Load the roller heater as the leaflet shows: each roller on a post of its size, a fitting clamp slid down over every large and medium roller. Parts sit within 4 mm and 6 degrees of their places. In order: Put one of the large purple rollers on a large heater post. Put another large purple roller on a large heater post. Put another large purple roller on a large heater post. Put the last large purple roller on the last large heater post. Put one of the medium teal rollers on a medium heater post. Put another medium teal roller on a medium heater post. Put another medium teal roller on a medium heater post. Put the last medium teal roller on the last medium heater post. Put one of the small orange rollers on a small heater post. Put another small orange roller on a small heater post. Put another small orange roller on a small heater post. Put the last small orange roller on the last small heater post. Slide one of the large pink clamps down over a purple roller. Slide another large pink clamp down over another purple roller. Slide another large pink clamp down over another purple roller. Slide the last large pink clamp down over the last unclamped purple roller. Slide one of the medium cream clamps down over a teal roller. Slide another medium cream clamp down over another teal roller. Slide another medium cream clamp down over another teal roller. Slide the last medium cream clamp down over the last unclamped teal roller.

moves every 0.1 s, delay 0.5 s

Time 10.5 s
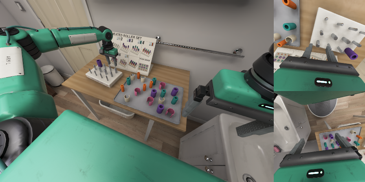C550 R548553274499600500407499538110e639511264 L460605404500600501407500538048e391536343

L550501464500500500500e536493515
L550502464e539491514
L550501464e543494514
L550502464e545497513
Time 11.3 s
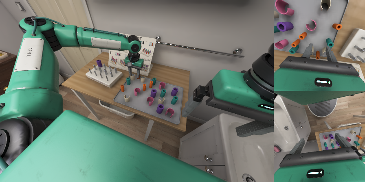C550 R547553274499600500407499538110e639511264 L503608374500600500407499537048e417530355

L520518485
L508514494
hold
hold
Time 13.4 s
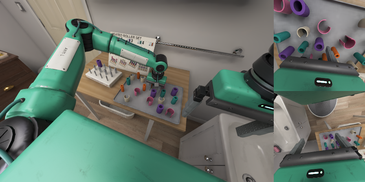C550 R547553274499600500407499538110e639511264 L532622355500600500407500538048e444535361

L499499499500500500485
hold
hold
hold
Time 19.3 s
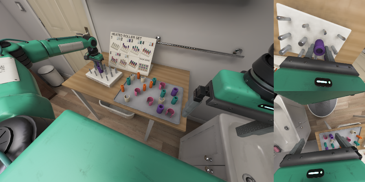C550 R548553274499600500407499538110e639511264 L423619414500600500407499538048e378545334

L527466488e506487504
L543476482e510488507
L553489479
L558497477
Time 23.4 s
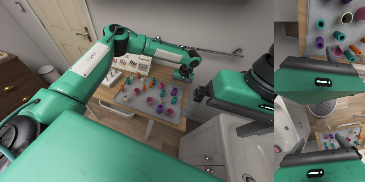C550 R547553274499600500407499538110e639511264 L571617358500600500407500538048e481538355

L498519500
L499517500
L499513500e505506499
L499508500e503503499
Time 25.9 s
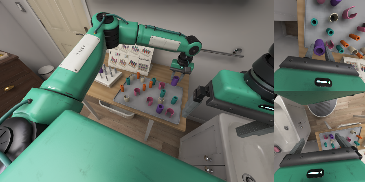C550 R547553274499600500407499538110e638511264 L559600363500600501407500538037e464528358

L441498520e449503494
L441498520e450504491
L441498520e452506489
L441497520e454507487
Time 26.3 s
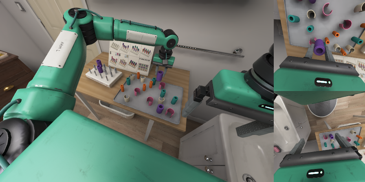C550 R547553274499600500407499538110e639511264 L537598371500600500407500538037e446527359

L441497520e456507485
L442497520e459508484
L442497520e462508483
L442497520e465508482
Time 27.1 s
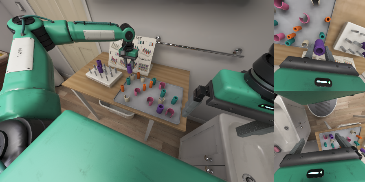C550 R548553274499600500407499538110e639511264 L483597390500600500407500538037e398532347

L447503518e482507486
L459507513
L476510508
L489508503
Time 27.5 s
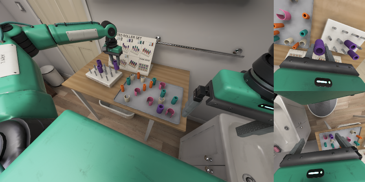C550 R548553274499600500407499538110e639511264 L458596399500600500407500538037e385536338

hold
hold
L501499498
hold
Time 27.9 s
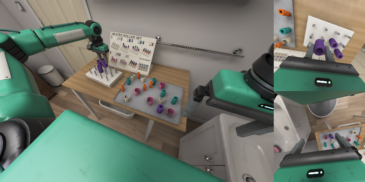C550 R548553274499600500407499538110e640511264 L438599406500600500407500538037e379539334

hold
hold
L502498498
hold
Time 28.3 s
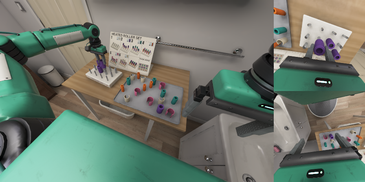C550 R548553274499600500407499538110e639511264 L436600406500600500407500538037e378539333

L502498498
hold
hold
L501504500
L501510501
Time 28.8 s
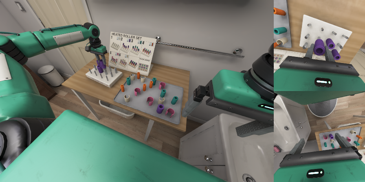C550 R548553274499600500407499538110e639511264 L436601406500600500407500537037e378539333

L500512500
L500510499
L501510498
L501512499
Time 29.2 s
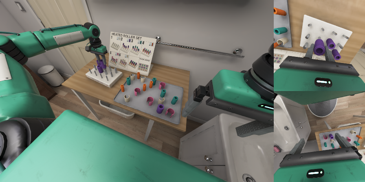C550 R548553274499600500407499538110e639511264 L437600406500600500407500538037e378539334

L501518499
L500523499
L500523499e503503503
L501519499
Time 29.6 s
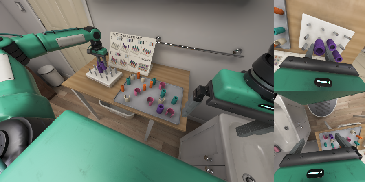C550 R548553274499600500407499538110e639511264 L437605407500600500407500538037e379541334

L501509499
hold
hold
hold
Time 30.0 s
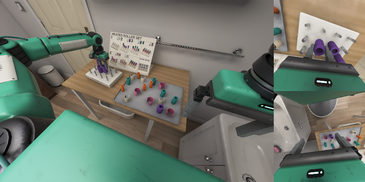C550 R548553274499600500407499538110e639511264 L437614407500600500407500538037e379543335

L500500499500500500511
hold
hold
hold
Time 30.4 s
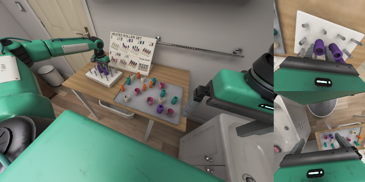C550 R548553274499600500407499538110e639511264 L437619407500600500407500538037e380544336

L501489498
L501473498
L509464492
L523467480500502500500
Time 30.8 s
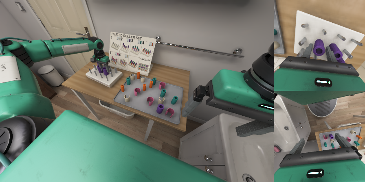C550 R548553274499600500407499538110e639511264 L436619407500600500407500538048e380544336

L536477469500504500500e504490502
L544489463500505500500e508492506
L548498460500507500500e513493510
L549501459500509500500e517494513
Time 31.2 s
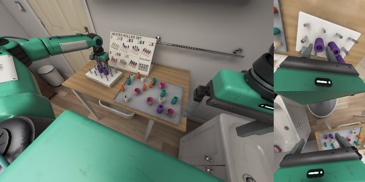C550 R548553274499600500407499538110e639511264 L438610406500600500407500538048e379542334

L550502458500510500500e520493515
L550502458499511500500e523492517
L550502458499511500500
L550501459500511499500
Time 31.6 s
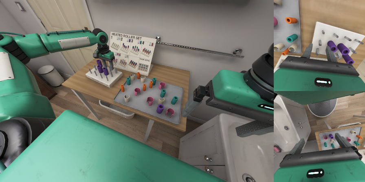C550 R548553274499600500407499538110e639511264 L453605394500600501410500543048e380539335

L550502459500511499500e535492520
L549502458499511500500e541491521
L549501458499510500500e547493521
L549502459500510500500e549493519
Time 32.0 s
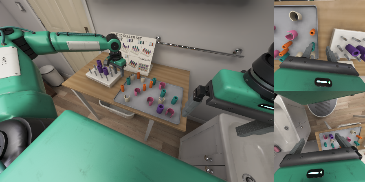C550 R548553274499600500407499538110e639511264 L477606374499600500419499558048e391535343

L549502459500511499500e552494517
L549501458500511499500e555497515
L549502459500510500500e560496512
L549503459500510500500e561499509
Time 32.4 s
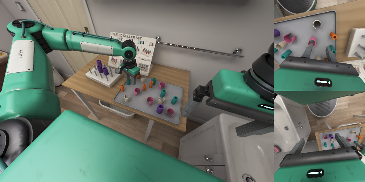C550 R548553274499600500407499538110e639511264 L498607357499600500429500570048e408532352

L547507461499510499500e560503505
L544513463499509499500e558507502
L534518471500507499500
L519520483500504499500
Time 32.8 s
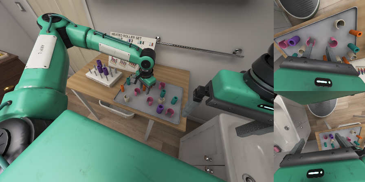C550 R547553274499600500407499538110e639511264 L516608342500600500439499579048e425530357

L507516493500502499500
hold
hold
hold
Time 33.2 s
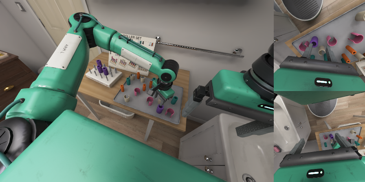C550 R547553274499600500407499538110e639511264 L536612326499600500451500587048e451530360

hold
hold
hold
L498500500
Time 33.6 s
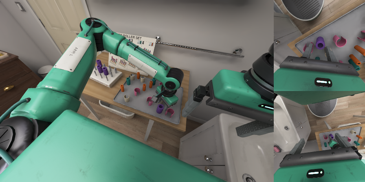C550 R547553274499600500407499538110e639511264 L539617323500600500453500588048e459534360

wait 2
L499499500
hold
L499501500
L499510500
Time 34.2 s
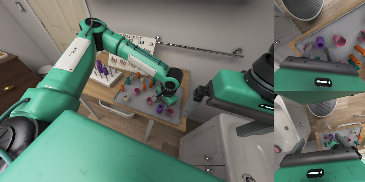C550 R547553274499600500407499538110e639511264 L539618323500600500453500588048e458534360

L499519501
L499522501
L499519500
L499511500
hold
L499499499
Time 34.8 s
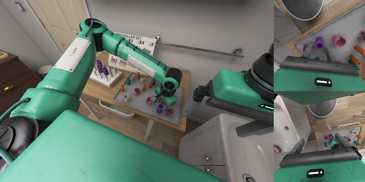C550 R547553274499600500407499538110e639511264 L539621324500600500453500588048e459537360

hold
hold
hold
L499499499500500500485
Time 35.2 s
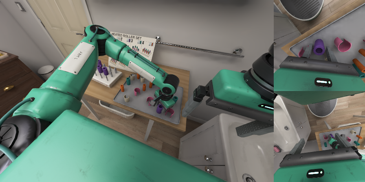C550 R547553274499600500407499538110e639511264 L539627324500600500453500588048e460540361

hold
hold
hold
L499493500500500500495
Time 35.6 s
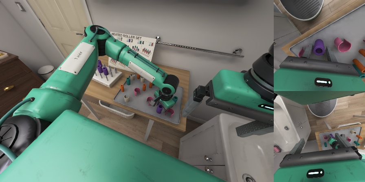C550 R547553274499600500407499538110e639511264 L539627324500600500453500588048e460540361

L499482499e499488498
L499468499e496479497
L499456499
L494451504
L485452514
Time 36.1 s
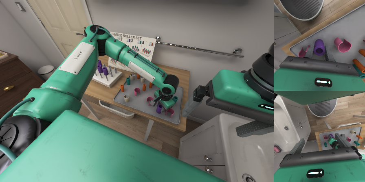C550 R547553274499600500407499538110e639511264 L539627324500600500453500588037e459540361

L474462526
L464477537e450493497
L457489544e445500496
L455495546e445507495
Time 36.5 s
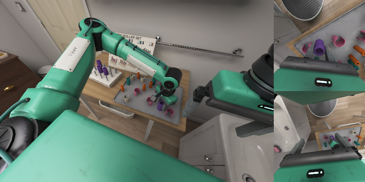C550 R547553274499600500407499538110e639511264 L539615324500600500453500588037e457532360

L456497546e449509493
L456498546e454508490
L456497546e458509489
L456496546e461509488
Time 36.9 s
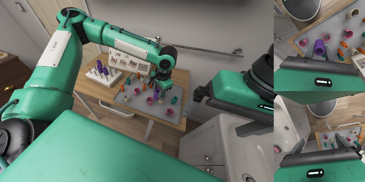C550 R547553274499600500407499538110e639511264 L529599335500600500453500588037e441526358

L456497546e466508488
L456497546e471508488
L457497545e475508489
L457496545e479507490
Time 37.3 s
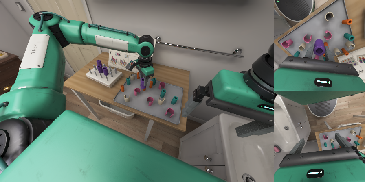C550 R548553274499600500407499538110e639511264 L510598355500600499453501588037e418529355

L457496545e484506492
L457497546e488506494
L458499545e493506497
L460502543e497504499
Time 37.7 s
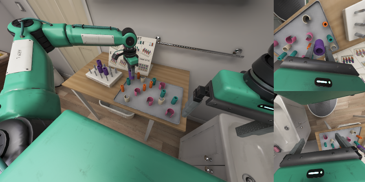C550 R548553274499600500407499538110e639511264 L488597377500600500453501588037e399533348

L467506535
L479509523
L490509511
hold
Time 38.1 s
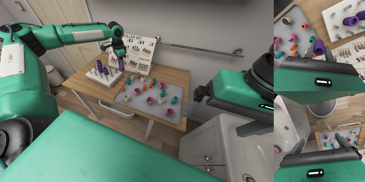C550 R548553274499600500407499538110e639511264 L470596397500600499453501588037e393536344

hold
hold
hold
hold
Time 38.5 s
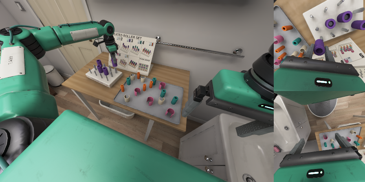C550 R548553274499600500407499538110e639511264 L458599410500600499453501588037e392537344

hold
L502498498
hold
L502498498
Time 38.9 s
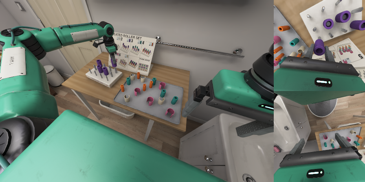C550 R548553274499600500407499538110e639511264 L457600411500600500453500588037e392538344

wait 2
L499504500
L499510501
L499512501
L500511500
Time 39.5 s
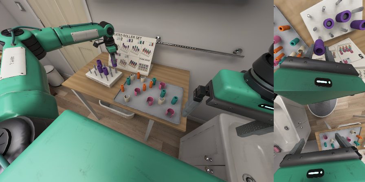C550 R548553274499600500407499538110e639511264 L457600411500600500453500588037e392538344

L500510499
L500512498
L501518499
L501523499
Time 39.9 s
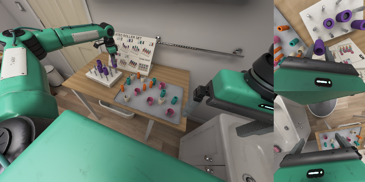C550 R548553274499600500407499538110e639511264 L457603411500600500453500588037e392539345

L501523499e504505503
L500519499
L500510499
hold
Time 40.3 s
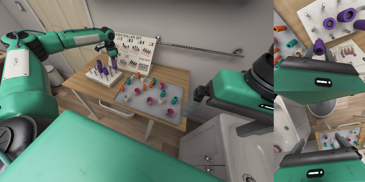C550 R548553274499600500407499538110e639511264 L457609412500600500453500588037e393542345

hold
hold
L500500499500500500511
hold
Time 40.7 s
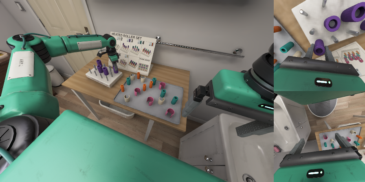C550 R548553274499600500407499538110e639511264 L457618412500600500453500588037e393544346

hold
hold
L501489498
L501473498
L509465491
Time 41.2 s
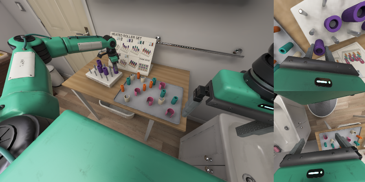C550 R548553274499600500407499538110e639511264 L457619412500600500453500588043e393544346

L523469477
L536482465e507490503
L545496458e513493507
L546509457e517498510
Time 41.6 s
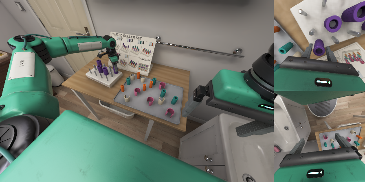C550 R548553274499600500407499538110e639511264 L457616411500600500453500588048e393543345

L543518459e518503511
L533522468e519504511
L520523480
L509517491
